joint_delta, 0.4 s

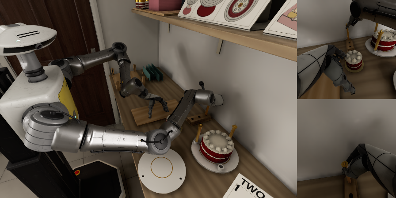R joints 60 22 -32 61 35 -51 73, 916 -95 152, 26 64 -72, 93 -38 0, 0, tips 17 40 133, 17 65 135, 7 47 76, -11 43 68. L joints 88 42 -100 126 33 -68 140, 578 -44 122, 5 -41 -91, -98 -17 2, 104, tips 9 10 133, 24 -113 135, 7 -113 136, -11 -113 131. Torso joints 653. Base. Camera 281 -651 709, 29 76 -58, 93 -37 -2

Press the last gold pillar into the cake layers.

R498557523622478390574500t505539478i508461478m500500495r500501495 L500500500500499500500500t500500500i500499500m500500500r500500500 B500500500
